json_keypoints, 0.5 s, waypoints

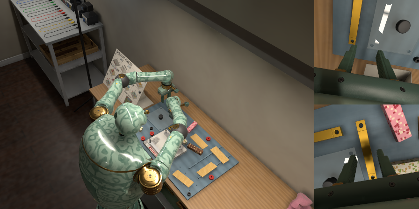R 566 134 926, 26 0 -97, 0 -100 0, 42. L 592 302 974, 0 -1 -100, -100 1 0, 42. Base. Camera -317 -775 2354, 43 55 -71, 80 -59 2
{"right": {"points": [535.5, 133.5, 1041.8, 566.4, 164.9, 925.9, 566.5, 102.4, 925.9]}, "left": {"points": [592.9, 303.5, 1094.5, 561.7, 302.7, 974.6, 623.2, 302.1, 974.3]}, "base": [0.0, 0.0, 0.000]}

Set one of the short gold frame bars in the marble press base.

{"right": {"points": [535.5, 133.3, 1042.0, 566.5, 164.7, 926.1, 566.6, 102.2, 926.0]}, "left": {"points": [594.6, 305.2, 1057.3, 564.2, 305.5, 937.2, 625.8, 304.9, 937.4]}, "base": [0.0, 0.1, 0.000]}
